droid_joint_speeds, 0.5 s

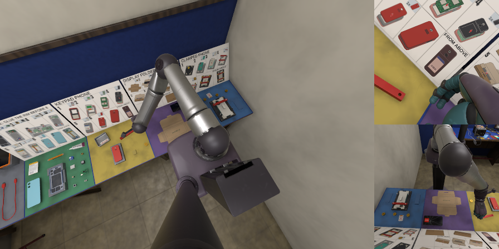R joints -8 82 46 105 40 -61 -54, 427 326 87, 4 1 -100, 97 24 4, 31, tips 15 24 125, 24 70 126, 7 69 126, -10 41 66, -21 39 60. Torso joints 876. Base. Camera -5 134 933, 33 -14 -93, -39 -92 0

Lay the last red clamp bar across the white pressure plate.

[-0.32, 0.15, 0.06, -0.47, 0.19, 0.06, -0.20, 0.68, 0.000, 0.000, 0.000, 0.000, 0.000, 0.000, 0.000, 0.000, 0.000, 0.000, 0.000, 0.000, 0.000, 0.000, 0.000, -0.007, 0.000, 0.000, 0.000]
